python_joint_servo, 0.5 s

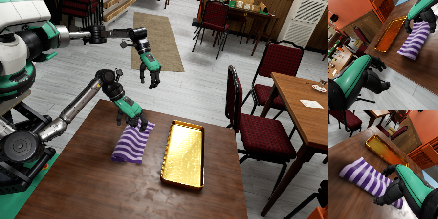R joints 77 16 -50 99 28 -101 51, 604 -18 859, 0 -1 -100, 100 1 0, 76, tips 15 1 125, 24 92 126, 7 92 126, -10 40 66, -22 39 60. L joints 97 61 -62 101 83 -73 9, 604 231 920, 0 0 -100, -87 49 0, 41, tips 15 -19 124, 24 -75 126, 6 -75 125, -10 -40 66, -21 -39 59. Torso joints 122. Base. Camera 769 -746 1464, -5 83 -56, 97 18 17
right.servo_j([1.348, 0.279, -0.870, 1.727, 0.490, -1.770, 0.889])
right.gripper.move(0.076)
right.move_thumb(0.015, 0.001, 0.125)
right.move_index(0.024, 0.092, 0.126)
right.move_middle(0.007, 0.092, 0.126)
right.move_ring(-0.010, 0.040, 0.066)
right.move_little(-0.022, 0.039, 0.060)
left.servo_j([1.690, 1.062, -1.079, 1.758, 1.443, -1.275, 0.156])
left.gripper.move(0.041)
left.move_thumb(0.015, -0.019, 0.124)
left.move_index(0.024, -0.075, 0.126)
left.move_middle(0.006, -0.075, 0.125)
left.move_ring(-0.010, -0.040, 0.066)
left.move_little(-0.021, -0.039, 0.059)
torso.move(0.122)
base.move(0.000, 0.000, 0.000)

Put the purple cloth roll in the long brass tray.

right.servo_j([1.260, 0.309, -0.905, 1.731, 0.427, -1.694, 0.923])
right.move_ring(-0.010, 0.040, 0.065)
right.move_little(-0.021, 0.039, 0.060)
left.servo_j([1.690, 1.061, -1.080, 1.757, 1.443, -1.275, 0.156])
left.move_index(0.024, -0.075, 0.125)
left.move_little(-0.021, -0.040, 0.059)
